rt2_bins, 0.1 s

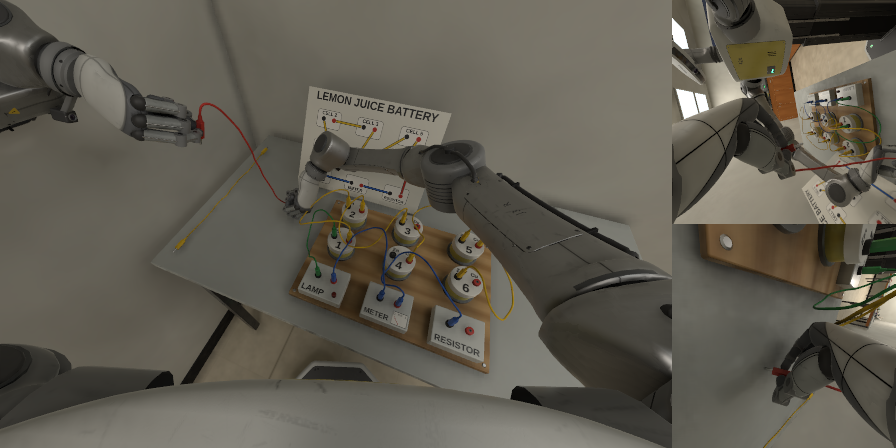R 625 177 26, 21 76 -61, -91 -8 -41, 1, tips 18 38 122, 19 64 125, 7 47 80, -11 44 71. L 493 250 378, 48 -70 -53, 82 57 0, 0, tips 18 -41 122, 19 -62 124, 7 -47 72, -11 -46 64. Base. Camera 129 6 616, 59 2 -81, 4 -100 0

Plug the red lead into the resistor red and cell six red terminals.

0 128 128 128 128 128 128 255 128 132 127 129 124 126 128 128 126 128 128 127 128 128 128 128 128 128 255 128 128 128 128 128 128 128 128 128 128 128 128 128 128 128
